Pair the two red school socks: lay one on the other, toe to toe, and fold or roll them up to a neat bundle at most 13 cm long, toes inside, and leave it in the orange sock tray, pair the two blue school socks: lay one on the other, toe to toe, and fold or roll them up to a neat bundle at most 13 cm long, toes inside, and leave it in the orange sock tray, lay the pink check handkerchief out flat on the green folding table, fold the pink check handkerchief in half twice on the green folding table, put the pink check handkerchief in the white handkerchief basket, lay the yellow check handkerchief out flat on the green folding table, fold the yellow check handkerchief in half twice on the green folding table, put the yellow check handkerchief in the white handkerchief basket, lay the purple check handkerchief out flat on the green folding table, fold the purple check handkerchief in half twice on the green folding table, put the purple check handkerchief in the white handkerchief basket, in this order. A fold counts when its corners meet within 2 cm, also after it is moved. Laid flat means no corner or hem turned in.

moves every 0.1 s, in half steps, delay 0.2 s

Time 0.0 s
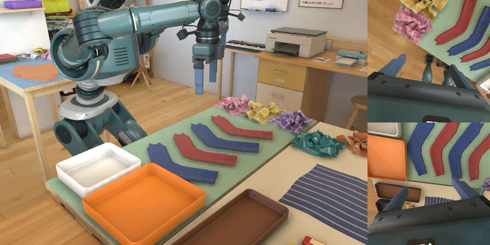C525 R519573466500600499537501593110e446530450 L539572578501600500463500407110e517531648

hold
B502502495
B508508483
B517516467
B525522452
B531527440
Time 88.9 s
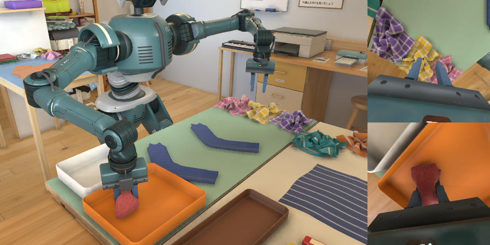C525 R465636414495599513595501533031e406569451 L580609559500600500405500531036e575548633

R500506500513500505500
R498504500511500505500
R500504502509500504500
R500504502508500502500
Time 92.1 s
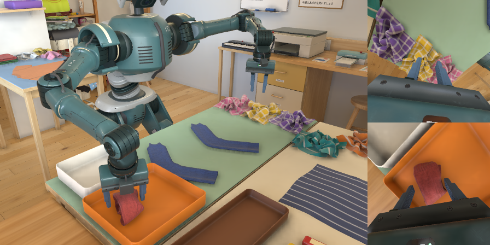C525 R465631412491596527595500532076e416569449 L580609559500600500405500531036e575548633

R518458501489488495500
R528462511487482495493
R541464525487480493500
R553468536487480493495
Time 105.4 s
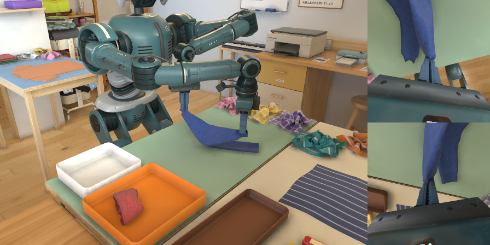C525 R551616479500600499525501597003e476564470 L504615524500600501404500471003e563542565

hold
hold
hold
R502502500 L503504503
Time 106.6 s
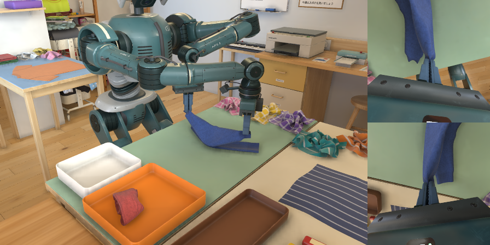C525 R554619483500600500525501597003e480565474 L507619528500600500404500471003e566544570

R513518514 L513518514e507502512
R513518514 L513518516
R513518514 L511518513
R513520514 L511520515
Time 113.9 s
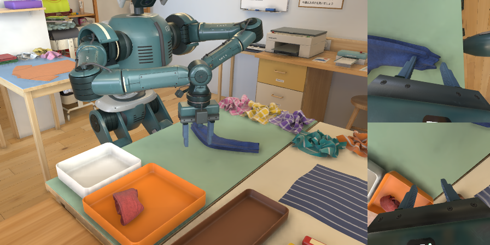C525 R513613454499600500598501521060e438564450 L517639540501600496470505595061e572551580

L500506498
L501502496500498500491
L501502494
L501502494502500500495
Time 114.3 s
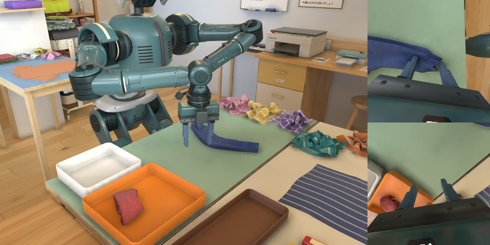C525 R513613454499600500598501521060e438564450 L517640540501600495470506595055e573553579

L503500495
L503502497500500500494
L501502494
L501502494500500500495
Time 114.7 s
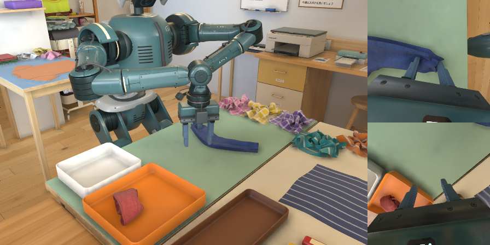C525 R513613454499600500598501521060e438564450 L517640539501600495469505595040e572553579

L501502494
L501502496500500500495
L501502494
L501502494502500500495
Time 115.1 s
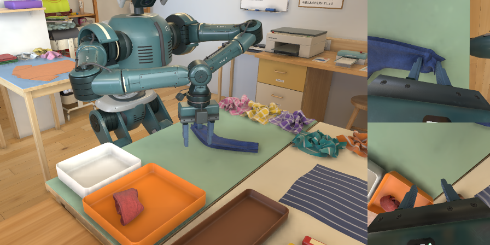C525 R513613454499600500598501521060e438564450 L517640538502600495469506595030e572553579

L501502494
L501502496500500500494
L501502494
L501502494500500500495
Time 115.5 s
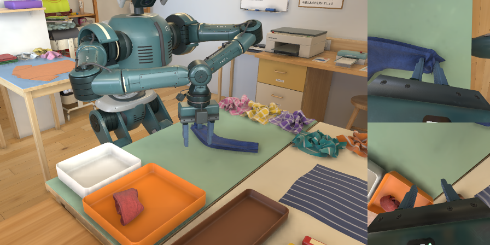C525 R513613454499600500598501521060e438564450 L518640537502600495469505595020e572553578

L501502494
L501502494500502500496
L501502494
L501502494500500500497
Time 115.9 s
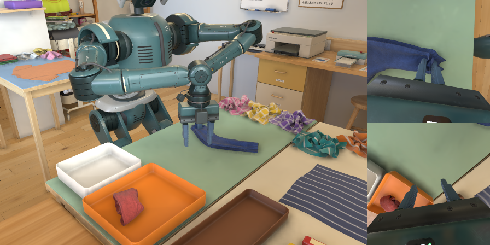C525 R513613454499600500598501521060e438564450 L518640535502600495469506595010e572553578

L502502492
L501502494
hold
hold
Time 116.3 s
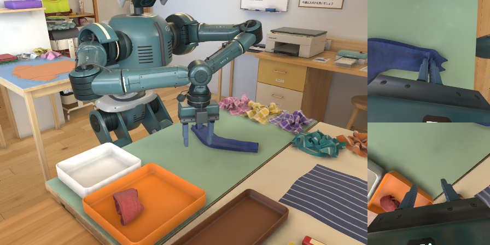C525 R513613454499600500598501521060e438564450 L519640534502600495469506595006e572553577

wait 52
L500498502498500500504
L499494506498500500512
L498492508496500499500
L498492508496500499510
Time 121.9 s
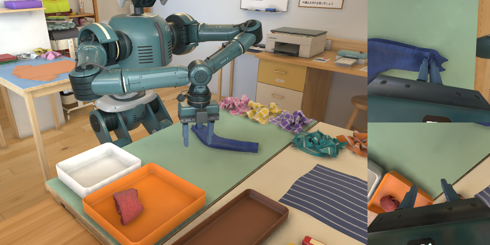C525 R513613454499600500598501521060e438564450 L519640534502600494469506595009e572552577

L498496510
L497498512498500500512
L497498512
L495498511500500500512
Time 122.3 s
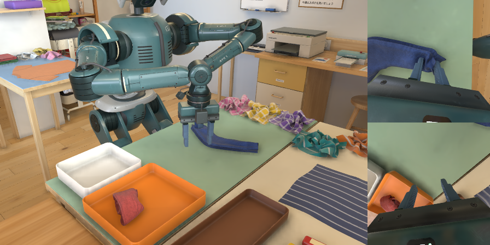C525 R513613454499600500598501521060e438564450 L518639536503600492469508595028e572552579

L495500513
L497500514500500500511
L498500510
hold
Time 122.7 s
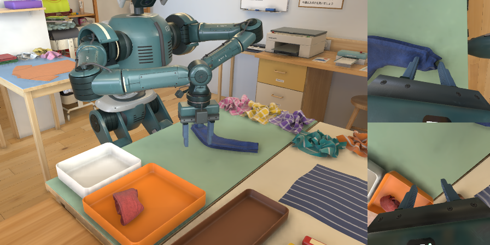C525 R513613454499600500598501521060e438564450 L517638539503600492469509595048e573552580

L500502502
L500506502
L500510502
L500510500500500500495
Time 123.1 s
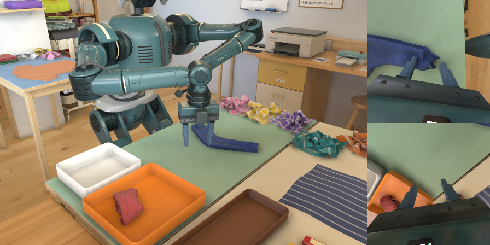C525 R513613454499600500598501521060e438564450 L517638540503600491469509595058e573552580

L501506496e496498493
L501504494500500500495
L501502494
L501500494500500500494
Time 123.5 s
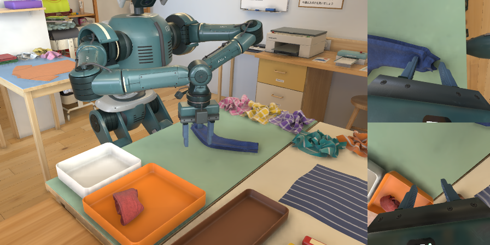C525 R513613454499600500598501521060e438564450 L517640540503600491469509595053e573553580

L501500494
L501500494498500500495
L501502494
L501502494500500500495
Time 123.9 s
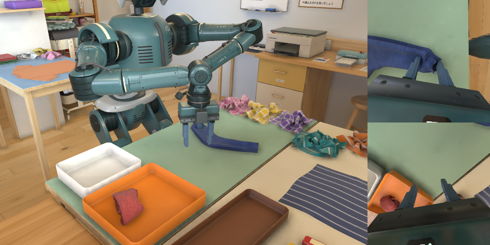C525 R513613454499600500598501521060e438564450 L517640539503600491469509595042e572552579

L501502494500500500500
L501502494
hold
hold
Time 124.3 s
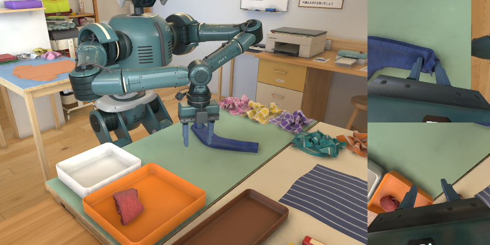C525 R513613454499600500598501521060e438564450 L517640538503600491469510595032e572552579

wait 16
L500500498498500500494
L503500497498500500489
L503502495498500500500
L501502494498500500493
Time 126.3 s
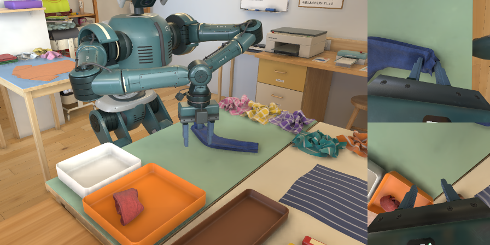C525 R513613454499600500598501521060e438564450 L518640537503599490469511595027e572552579

L501502494
L501502494498500500495
L501502494
L501502494498500500497
